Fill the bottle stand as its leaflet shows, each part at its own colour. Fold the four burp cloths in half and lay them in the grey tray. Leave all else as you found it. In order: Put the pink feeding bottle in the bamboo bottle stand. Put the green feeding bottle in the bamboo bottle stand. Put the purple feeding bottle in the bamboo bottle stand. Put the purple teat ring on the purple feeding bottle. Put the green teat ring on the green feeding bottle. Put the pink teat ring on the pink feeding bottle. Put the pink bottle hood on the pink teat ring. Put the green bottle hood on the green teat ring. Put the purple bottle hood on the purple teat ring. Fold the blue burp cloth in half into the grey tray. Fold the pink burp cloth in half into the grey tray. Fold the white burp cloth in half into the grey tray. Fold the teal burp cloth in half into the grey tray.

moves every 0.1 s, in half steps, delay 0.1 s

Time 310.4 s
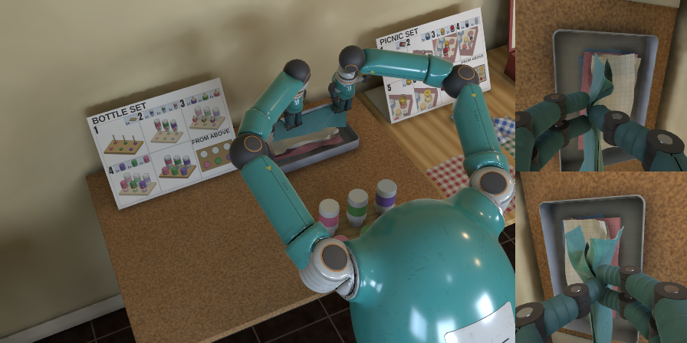C547 R543804600487595528538531413000t500495641i512504644m488503645e623760569 L505803586488595528462469587000t500498642i512482645m488485645e481754501

hold
hold
hold
hold
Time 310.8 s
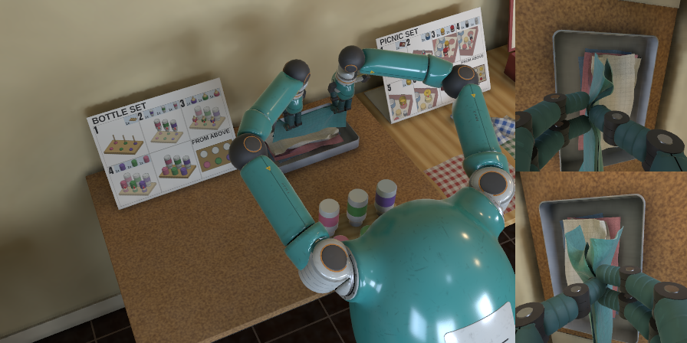C547 R543804600487595528538531413000t500495641i512504644m488503645e623760569 L505803585488595528462469587000t500498642i512482645m488485645e481754501

hold
R500500500 L500500500
hold
R499500503 L499500503
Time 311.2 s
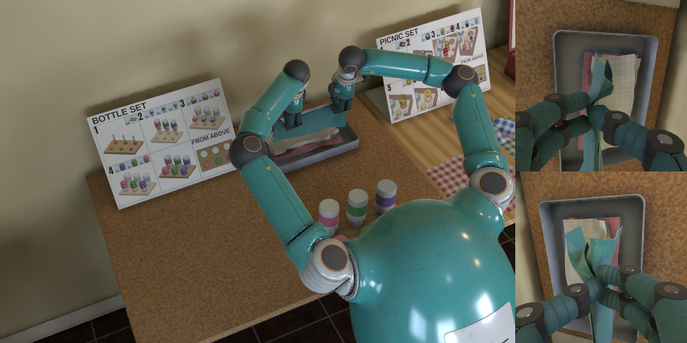C547 R543804600487595528538531413000t500495641i512504644m488503645e623760569 L505803585488595528462469587000t500498642i512482645m488485645e481754501

R496502513503500501500 L495502512503500501500
R490504525 L490504523
R486506534504500503500 L485506537504500503500
R484508542506500504500 L483506545506500504500
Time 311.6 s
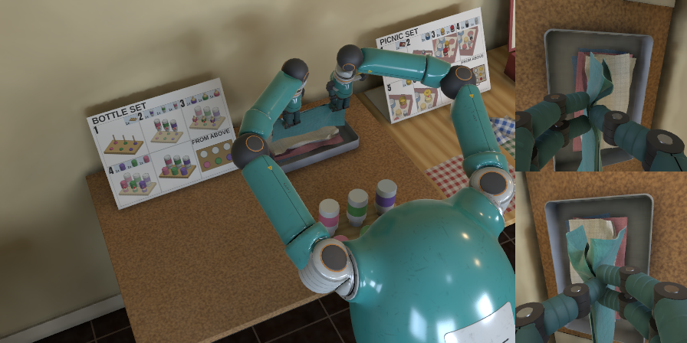C547 R542804604487595530538533413000t500495641i512504644m488503645e621761569 L503803589487595529462468587000t500498642i512482645m488485645e482755503

R483508545508500503500 L484508547508500503500
R480506549508500503500 L481508546508500503500
R480508549506502504500 L480508549509502504500
R480508549506502504500 L480506549507502505500
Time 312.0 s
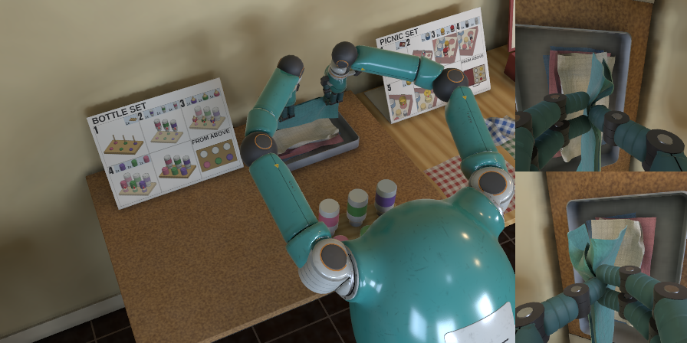C547 R538806614485593535537538415000t500495641i512504644m488503645e617763569 L499805599485593534463463585000t500498642i512482645m488485645e487758507

R481508546508500503500 L482506548508500503500
R482506543508500503500 L483506545508500503500
R486506539506500504500m500479488 L484506540506500504500
R486506534505500502500 L487504536505500502500
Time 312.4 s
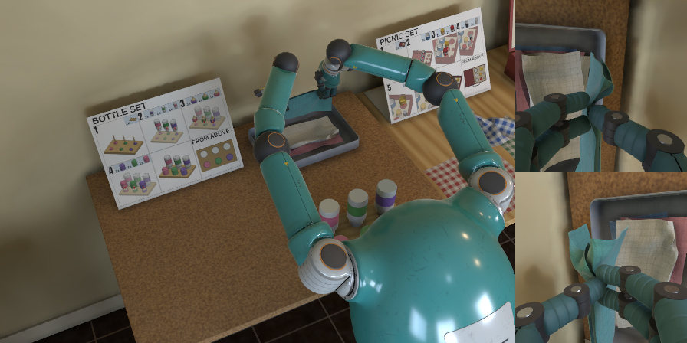C547 R533807624483591539536542417000t500495641i512504644m488503645e610766569 L495806610483591539464458583000t500498642i512482645m488485645e495763513

R490504528505500502500 L491504530505500502500
R492502520 L491504522504500503500
R497502511
L499500503
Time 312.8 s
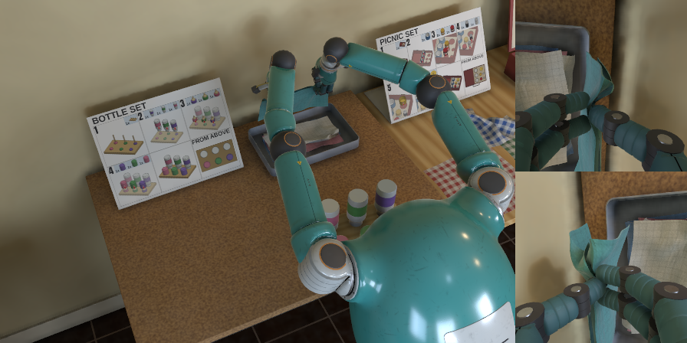C547 R532808630482589541535545418000t500495641i512504644m488503645e606767568 L493807615482589541465455582000t500498642i512482645m488485645e505767517

hold
hold
hold
hold
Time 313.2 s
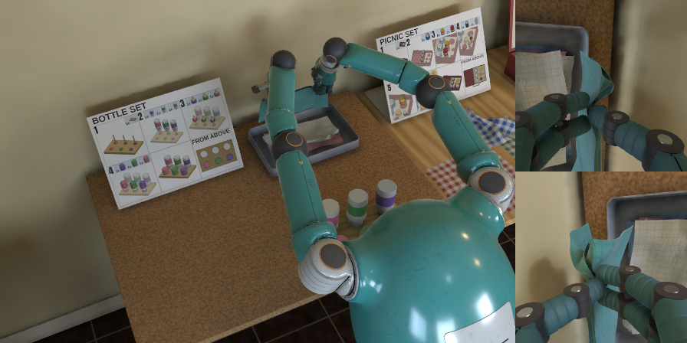C547 R531808630482589541535545418000t500495641i512504644m488503645e605767568 L493807615482589542465455582000t500498642i512482645m488485645e506768517

hold
L498498501
hold
hold
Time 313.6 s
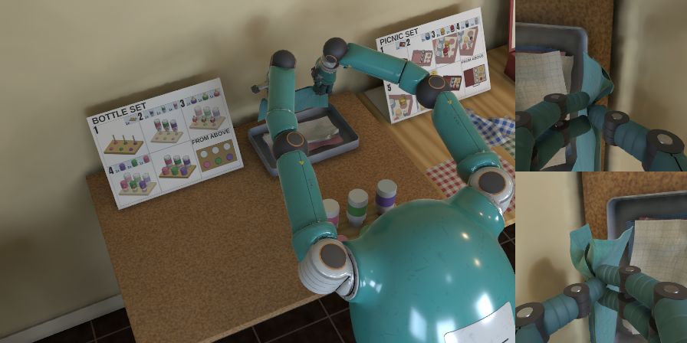C547 R531808630482589541535545418000t500495641i512504644m488503645e605767568 L492807615482589542465455582000t500498642i512482645m488485645e507768518

hold
hold
hold
hold
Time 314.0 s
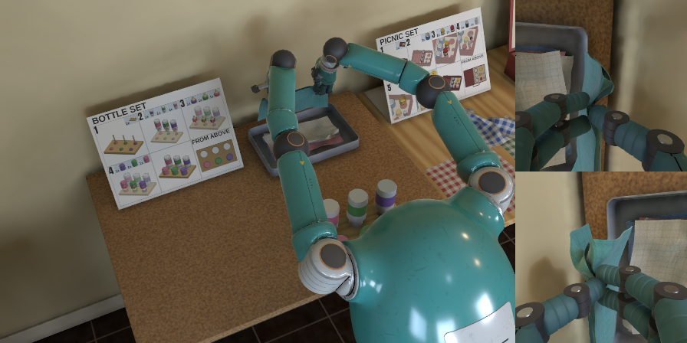C547 R531808630482589541535545418000t500495641i512504644m488503645e605767568 L492807616482589542465455582000t500498642i512482645m488485645e507768518

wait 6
R498506501 L500506500
R497514504503500501500 L500514500503500501500
R498520505 L499520498
R498522505i500482490 L499524498
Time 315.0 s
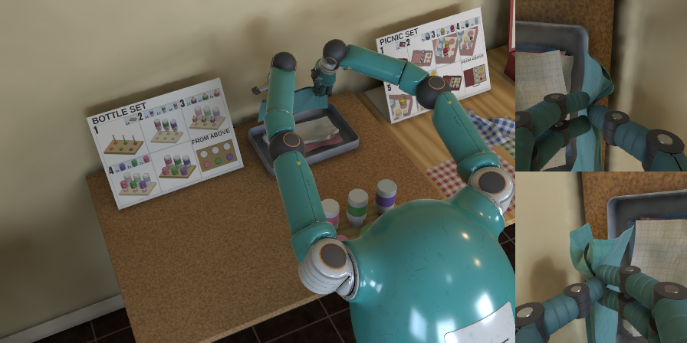C547 R531810630482589542535546419000t500495641i512504644m488503645e605768568 L493809615482589542465454581000t500498642i512482645m488485645e504768517

R499526503 L503526496
R500528500503500501500 L504526494501500502500
R501528497 L502524490
R504526494500500500500 L503526489
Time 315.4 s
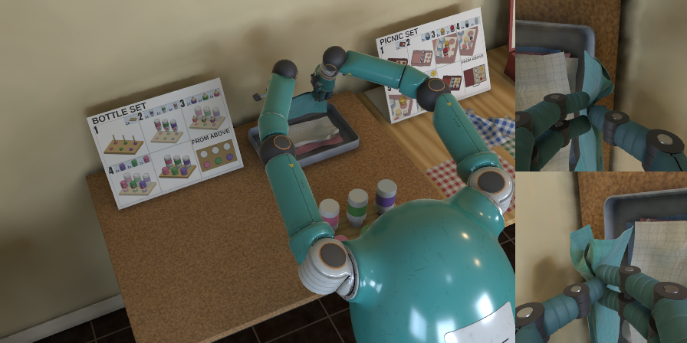C547 R531816631482588543535547419000t500495641i512504644m488503645e606771569 L493815615481588543465453581000t500498642i512482645m488485645e498769515

R504524491 L505524488499500498500
R505524488 L506524486
R507524487497500499500 L506522486
R508524485 L505522484497500499500
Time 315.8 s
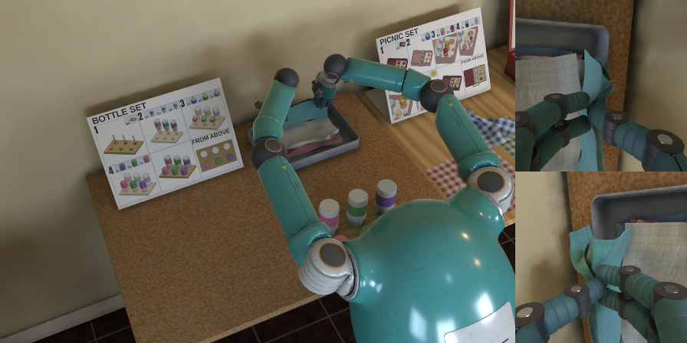C547 R532822629482588543535547419000t500495641i512504644m488503645e609773570 L494820612482588543465453581000t500498642i512482645m488485645e493769513

R508522485497500499500 L506522486
R508522485496500497500 L506524486496500497500
R508522485496500497500 L506524486496500497500
R507522483 L506522486495500498500
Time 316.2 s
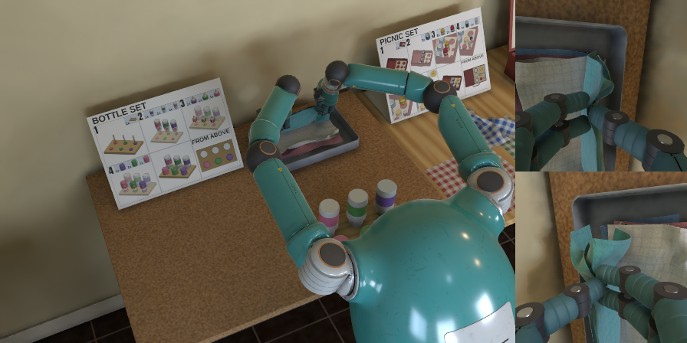C547 R533827625483590541536544418000t500495641i512504644m488503645e612775571 L496825608483590541464456582000t500498642i512482645m488485645e489770512

R508522485497500499500 L506522486
R508522485495500498500 L506522486497500499500
R507522483495500498500 L504522487496500497500
R507520483496500497500 L504522487496500497500
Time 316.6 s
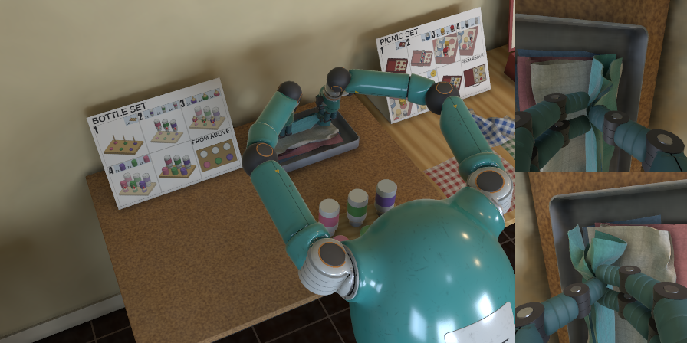C547 R535831621483591538536542417000t500495641i512504644m488503645e614776572 L497830605483591539464458583000t500498642i512482645m488485645e487771511

R508520485496500497500 L506522486495500498500
R508518485495500498500 L506518486
R508516485 L505518488497500499500
R506516486497500499500 L503516489497500499500
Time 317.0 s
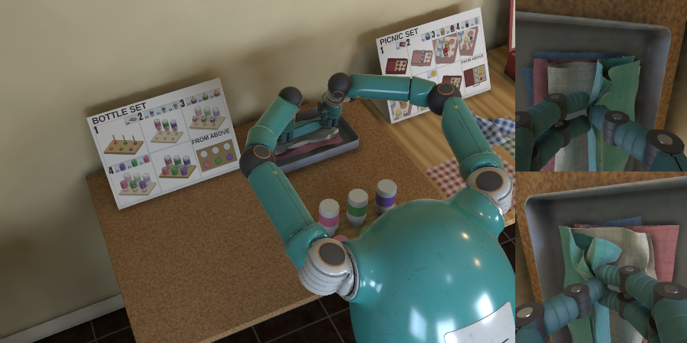C547 R537836618485592536537539415000t500495641i512504644m488503645e616778572 L498834602485592536464461584000t500498642i512482645m488485645e485773511

R505514488496500497500 L503514489496500497500
R504512491 L503512489496500497500
R504510491497500499500t500522486 L503512492497500499500
R504510494 L504510494
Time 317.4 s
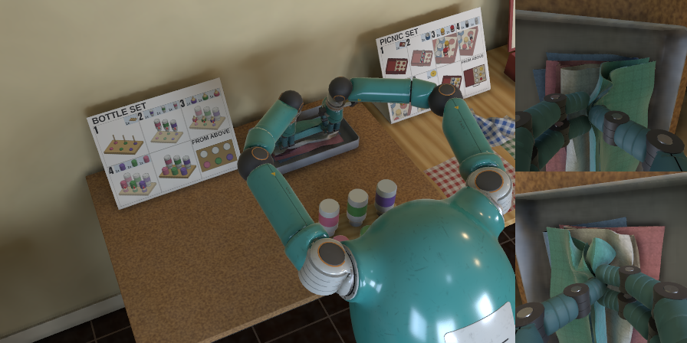C547 R538839615486593534537537415000t500495641i512504644m488503645e617779572 L499837600486593534463463585000t500498642i512482645m488485645e484774510

R503504496
L499502498
R500500500
hold
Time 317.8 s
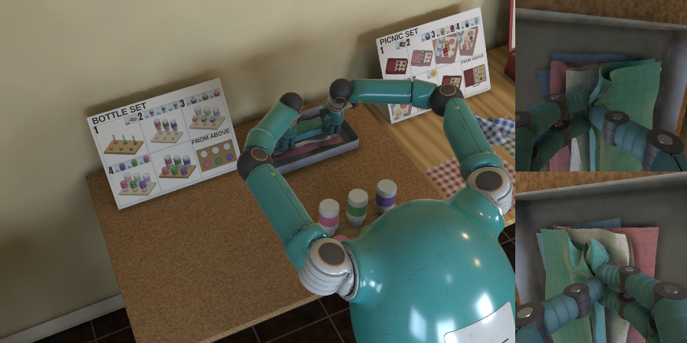C547 R538839614486593533537536415000t500495641i512504644m488503645e617779573 L500839599486593534463464585000t500498642i512482645m488485645e484774510

hold
R503500496e500492500 L501500497497500499500
R504500494 L502500495
R504498491497500499500 L504500494
R505500488 L503500492
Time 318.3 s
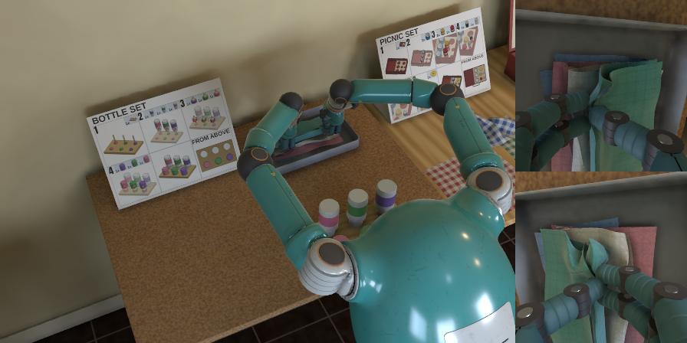C547 R538839614486593533537536414000t500495641i512504644m488503645e618778573 L500839599486594532463465586000t500498642i512482645m488485645e484774510

R507500487 L503500492497500499500
R507500487499500498500 L503502492
R505502488 L504504494
R505502488 L502504495
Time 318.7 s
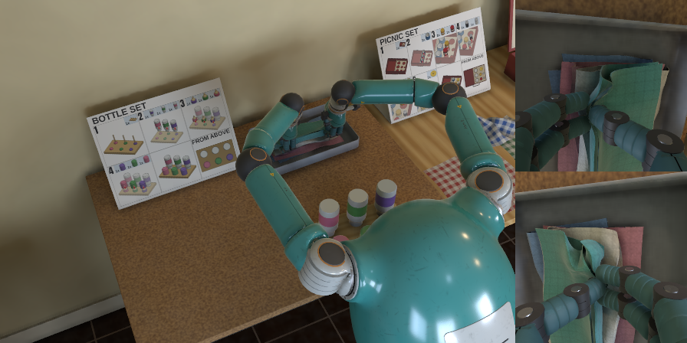C547 R540840611486594532538535414000t500495641i512504644m488503645e619778573 L501839597487594531463466586000t500498642i512482645m488485645e483774509

R506504490 L502504495
R504502491 L502504495
R504502494 L500504496
R502502495 L501502497
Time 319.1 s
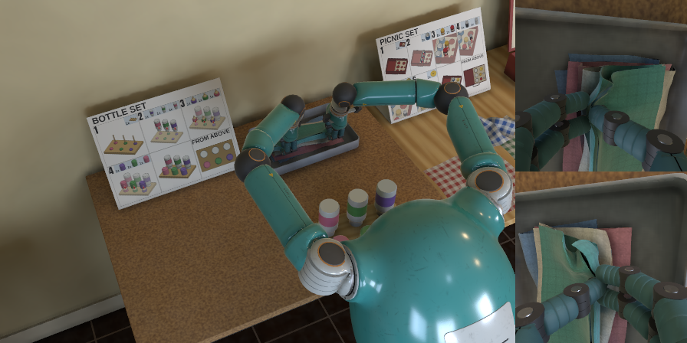C547 R541840609487594532538534414000t500495641i512504644m488503645e621778573 L501840596487594531463466586000t500498642i512482645m488485645e482774509

hold
hold
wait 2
Rt500519488i500485491m500483490 L499500498t500480486i500520492m500519492
R501498497t500503497i500499498m500498497 Lt500498496i500509497m500508497
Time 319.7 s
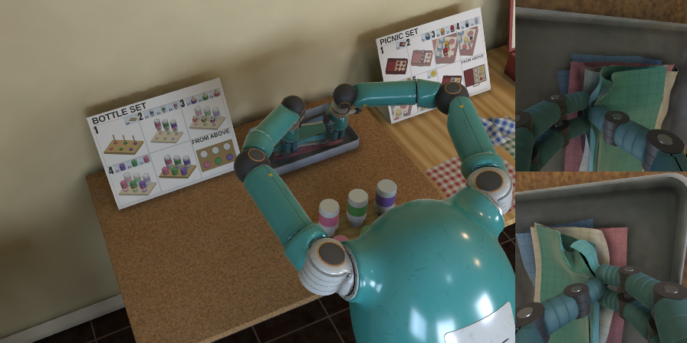C547 R541840608487594532538534414000t500495641i512504644m488503645e621778573 L501840596487594531463466586000t500498642i512482645m488485645e482774509

Rt500485503i500516502m500516501 L500498496t500520502i500496500m500494500
R503498496t500478504i500522503m500523502 L502496495t500528503i500491501m500489501
R502496495t500477504i500521502m500523502 L503496496t500527504i500489502m500487503
R502494495t500488502i500511501m500512501 L504496495t500514502m500492502
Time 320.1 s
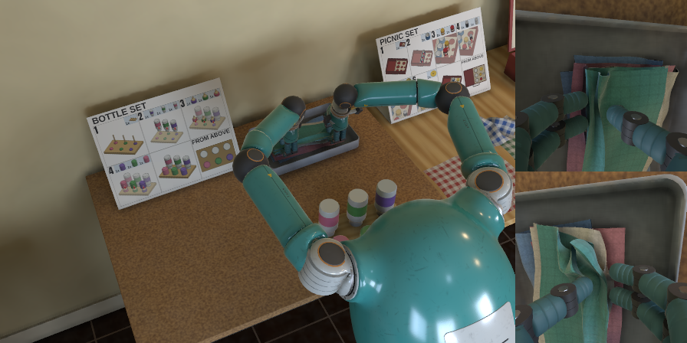C547 R541840607487594532537534414022t500480644i512519646m488519646e621778573 L501840595487594531463466586023t500519645i512478646m488479645e481773508

R502494495 L504496494i500498500
R502494495 L502494495
R501492497t500501500 L501490497
R502490499 L500490500
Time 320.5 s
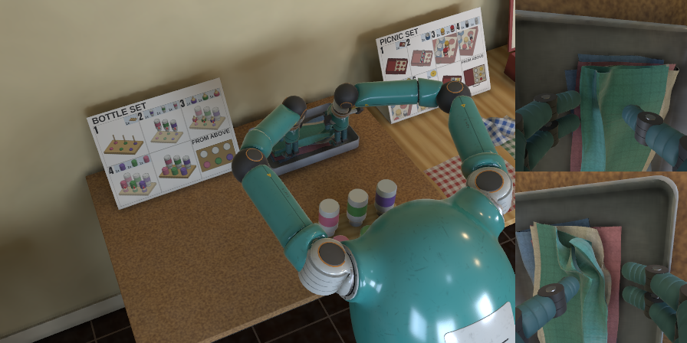C547 R541839606487594532538534414037t500472646i512526646m488526646e622777573 L502838594487594531463466586036t500527646i512474646m488474647e481772508

L500494500
R500498500
hold
hold
R499490503497502499500 L501490497497500499500
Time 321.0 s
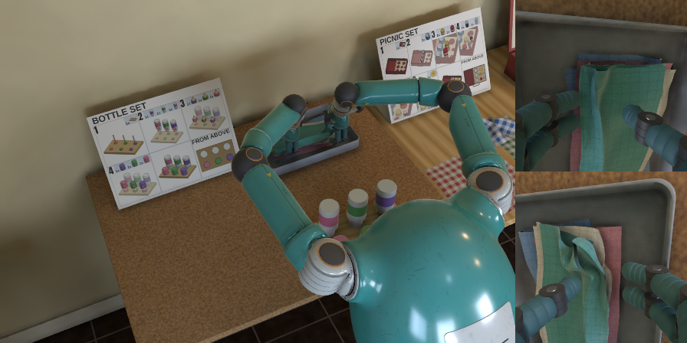C547 R542837606487594532538534414036t500473645i512526646m488526646e622776573 L502837594487594531463466586036t500527646i512475646m488474647e481772508

R499480503492502497500 L502480495492500497500
R497470504489500497500 L504470494488500495500
R497464504488498495500 L504464494487500493500
R497462504487500493500 L503462496488500495500
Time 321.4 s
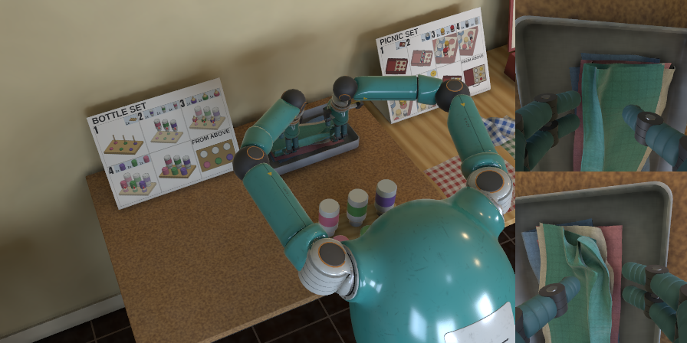C547 R541834607488596527537529412036t500473645i512526646m488526646e620775572 L502833593489596527462471588036t500527646i512475646m488474647e482770508

R497464504486500494500 L502464499488500495500
R498466505488500495500 L500466500488500495500
R499470503491500496500 L500470500489500497500
R499476503492500497500 L500476500492500497500
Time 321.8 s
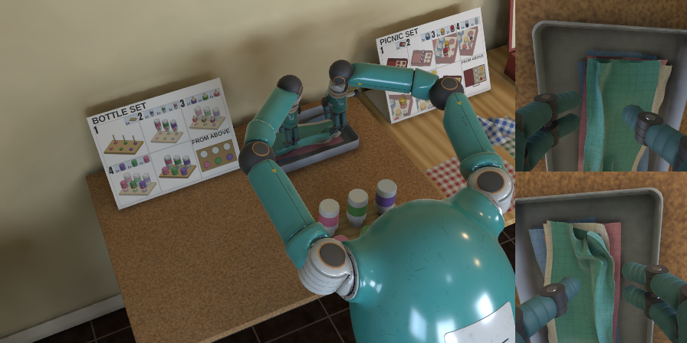C547 R541826607492598518539519410036t500473645i512526646m488526646e615772571 L503825592493598518461481590036t500527646i512474646m488474647e486768510

R498480501494500496500 L500482500494500496500
R500490500496500497500 L500490500
hold
R501500502
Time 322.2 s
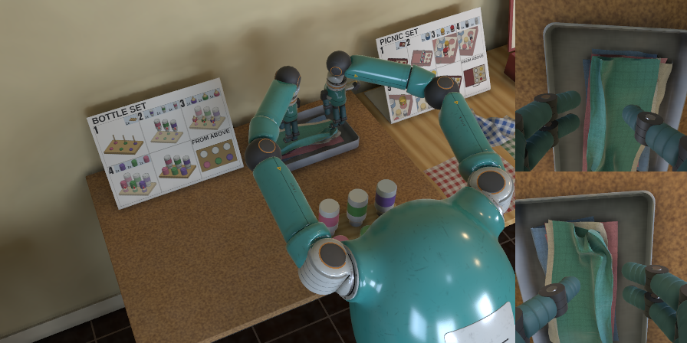C547 R541822607495599513539514409036t500473645i512526646m488526646e612770570 L503821592495599513461486591036t500527646i512474646m488474647e489767511

hold
hold
R498504505
R499508512503500501500
R499510516
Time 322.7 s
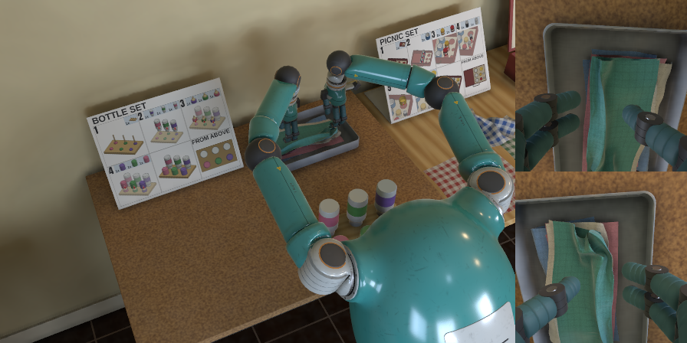C547 R541822608494599513539514409036t500473645i512526646m488526646e612770570 L503821592495599513461486591036t500527646i512474646m488474647e489767511

R498512519503500501500
R498514521504500503500
R498514521504500503500
R498514521503500501500
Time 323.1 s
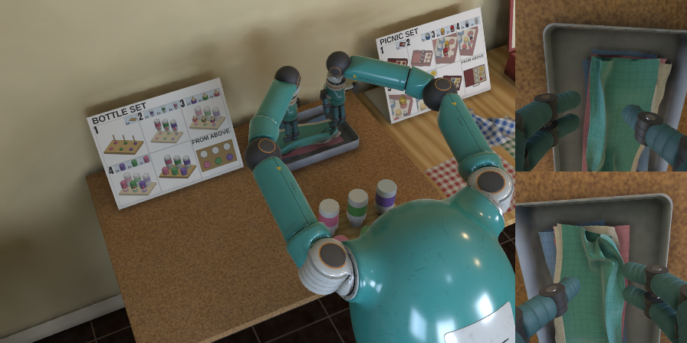C547 R541824612493599515539517409036t500473645i512526646m488526646e611772571 L503821592495599513461486591036t500527646i512474646m488474647e489767511

R496514522504500500500
R497514524505500502500
R498514521504500503500
R498514521504500503500
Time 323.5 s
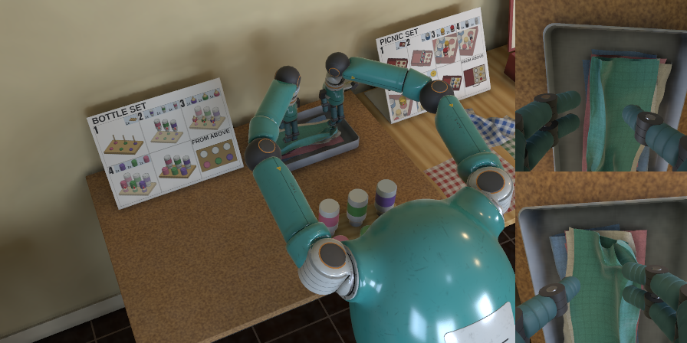C547 R540827617493598518539519410036t500473645i512526646m488526646e609774570 L503821592495599513461486591036t500527646i512474646m488474647e489767511

R498514521
R498512523504500503500
R498512521505500502500
R497514520
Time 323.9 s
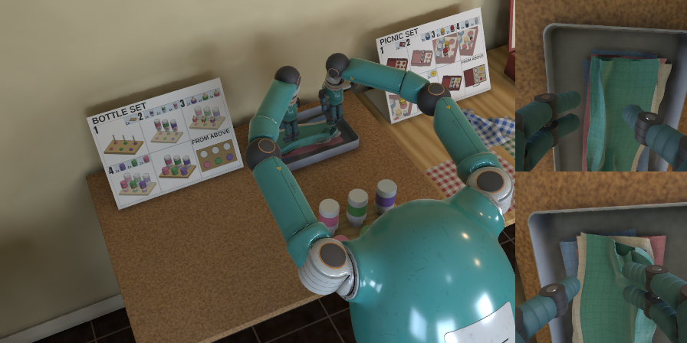C547 R540830622491598520539522410036t500473645i512526646m488526646e608776570 L503821592495599513461486591036t500527646i512474646m488474647e489767511

R495516521503500501500
R495518521504500503500
R496520518
R495520516503500501500
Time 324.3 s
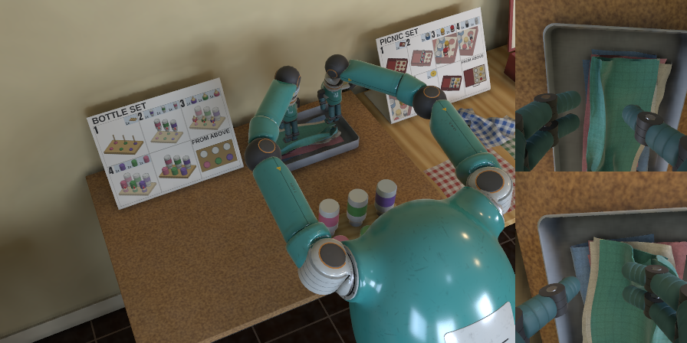C547 R539834627490597523538525411036t500473645i512526646m488526646e605779570 L503821592495599513461486591036t500527646i512474646m488474647e489767511

R494520514503500501500
R495520512503500501500
R497520508
R502520499
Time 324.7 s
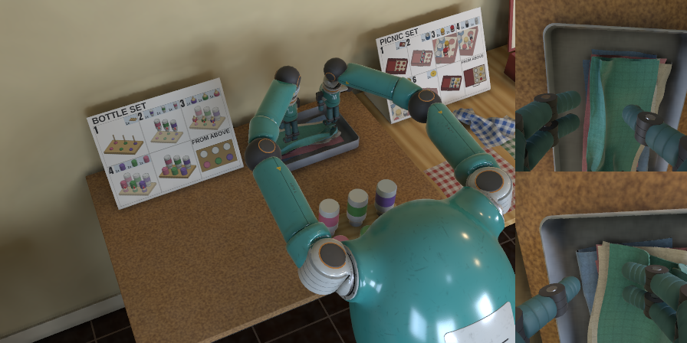C547 R538838630490596524538527411036t500473645i512526646m488526646e602781569 L503821592495599513461486591036t500527646i512474646m488474647e489767511

R505518488
R509512482497500499500
R512506480495500498500
R510504477495500498500
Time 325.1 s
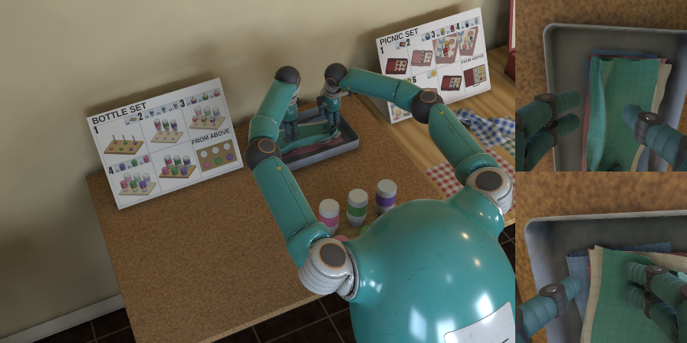C547 R539842628490597524538526411036t500473645i512526646m488526646e605783570 L503821592495599513461486591036t500527646i512474646m488474647e489767511

R510502477495500498500
R512502476495500498500
R513500477496500497500
R510500477496500497500
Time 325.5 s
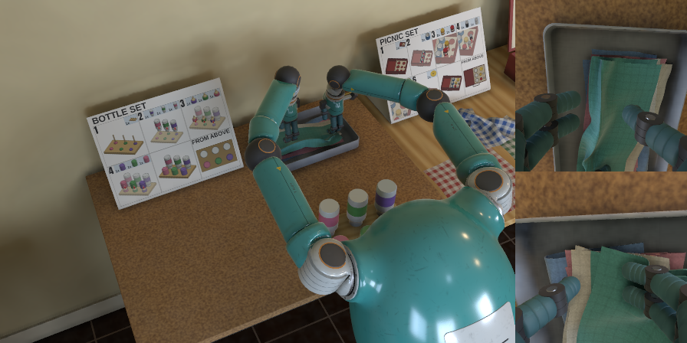C547 R541842623491598520538522410036t500473645i512526646m488526646e609782571 L503821592495599513461486591036t500527646i512474646m488474647e489767511

R510502477495500498500
R510504477494500496500
R510504477494500496500
R510502477495500498500
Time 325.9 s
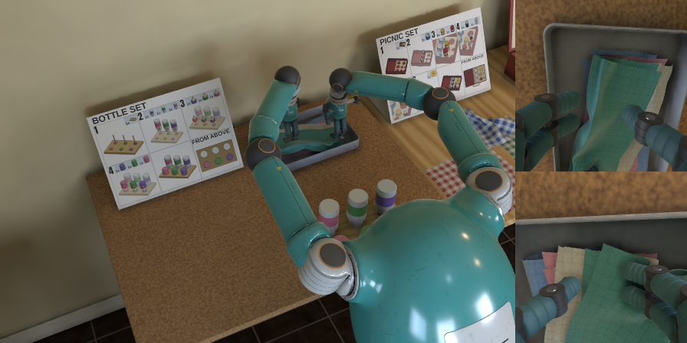C547 R543843618493598517539518410036t500473645i512526646m488526646e613782572 L503821592495599513461486591036t500527646i512474646m488474647e489767511

R510500477495500498500
R508492480
R504484487497500499500
R500478491
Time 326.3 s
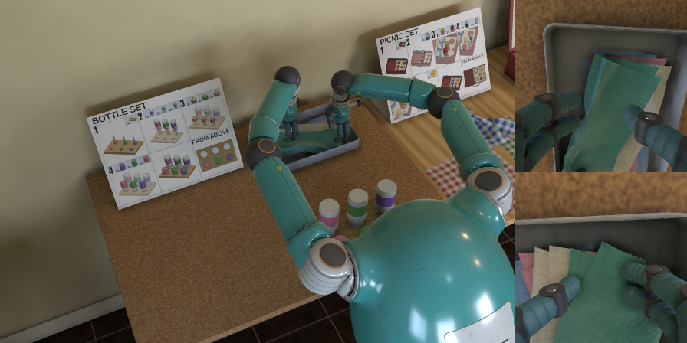C547 R545843613494599514539515409036t500473645i512526646m488526646e616781572 L503821592495599513461486591036t500527646i512474646m488474647e489767511

R499476494
R497474495
R494474496
R492474497
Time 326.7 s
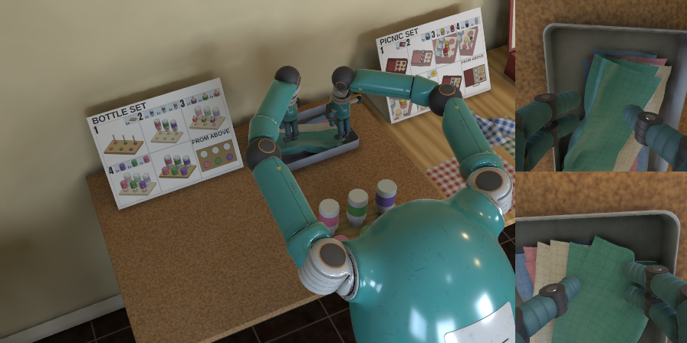C547 R545838611494599513539514409036t500473645i512526646m488526646e616778572 L503821592495599513461486591036t500527646i512474646m488474647e489767511

R494474496
R494474496
R494474496
R495476496
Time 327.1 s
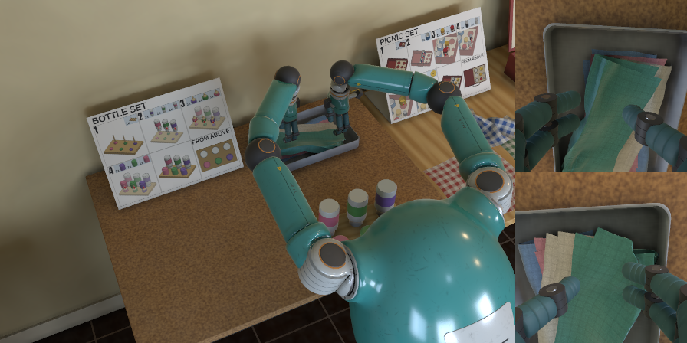C547 R544832610494599513539514409036t500473645i512526646m488526646e615776572 L503821592495599513461486591036t500527646i512474646m488474647e489767511

R496478497e492482497
R495480498
R495480498
R496486497
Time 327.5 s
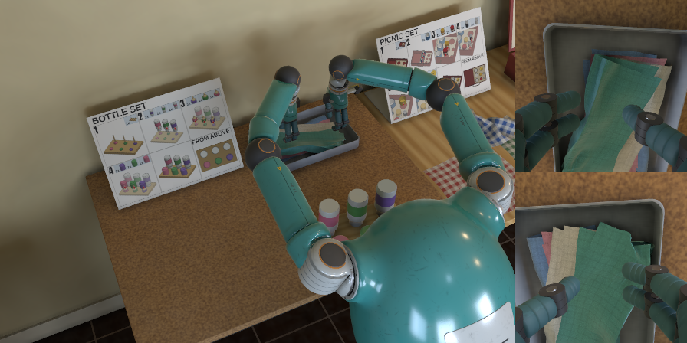C547 R543827610494599513539514409036t500473645i512526646m488526646e614772571 L503821592495599513461486591036t500527646i512474646m488474647e489767511

R497488499
hold
hold
hold
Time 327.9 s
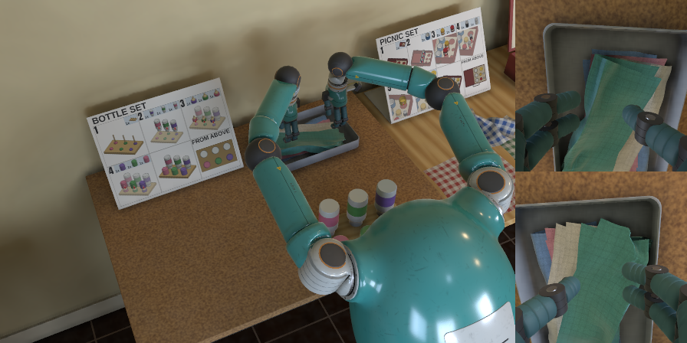C547 R542824609494599513539514409036t500473645i512526646m488526646e613771571 L503821592495599513461486591036t500527646i512474646m488474647e489767511

R503506501
R503510501
R503516501
R503518501497500499500
